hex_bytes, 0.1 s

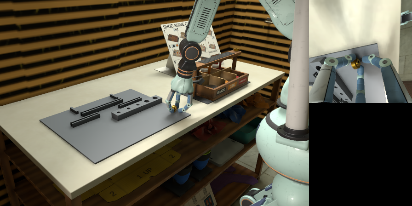R 101 502 1018, -13 99 9, -3 8 -100, 23, tips 0 -22 147, 11 6 144, -20 12 147. Base. Camera 527, 1 43 91, 100 -2 0

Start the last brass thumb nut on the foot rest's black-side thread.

80A80B8027D882C803F20800800800800800800800800800800800800
